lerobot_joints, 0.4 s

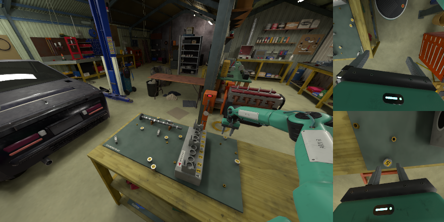R joints 93 59 -121 56 -72 67 -150, 632 -646 74, 0 0 -100, 60 80 1, 45. L joints 160 55 -116 110 -43 109 -91, 378 296 574, -1 0 -100, -57 82 0, 110. Torso joints 722. Base. Head -16 32. Camera 141 -25 676, 82 -23 -53, -27 -96 0
{"right_j1.pos": 92.5, "right_j2.pos": 59.3, "right_j3.pos": -120.7, "right_j4.pos": 56.2, "right_j5.pos": -71.8, "right_j6.pos": 67.0, "right_j7.pos": -150.1, "right_grip.pos": 41, "left_j1.pos": 160.1, "left_j2.pos": 55.3, "left_j3.pos": -115.9, "left_j4.pos": 110.2, "left_j5.pos": -42.7, "left_j6.pos": 109.3, "left_j7.pos": -91.4, "left_grip.pos": 100, "t1.pos": 722.3, "forward.pos": 0.0, "left.pos": 0.0, "turn_left.pos": 0.0, "pan.pos": -15.7, "tilt.pos": 31.6}

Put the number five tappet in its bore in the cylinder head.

{"right_j1.pos": 89.3, "right_j2.pos": 58.7, "right_j3.pos": -120.2, "right_j4.pos": 54.9, "right_j5.pos": -71.1, "right_j6.pos": 64.6, "right_j7.pos": -150.9, "right_grip.pos": 41, "left_j1.pos": 160.1, "left_j2.pos": 55.3, "left_j3.pos": -115.9, "left_j4.pos": 110.2, "left_j5.pos": -42.7, "left_j6.pos": 109.3, "left_j7.pos": -91.4, "left_grip.pos": 100, "t1.pos": 722.2, "forward.pos": 0.0, "left.pos": 0.0, "turn_left.pos": 0.0, "pan.pos": -15.7, "tilt.pos": 31.6}
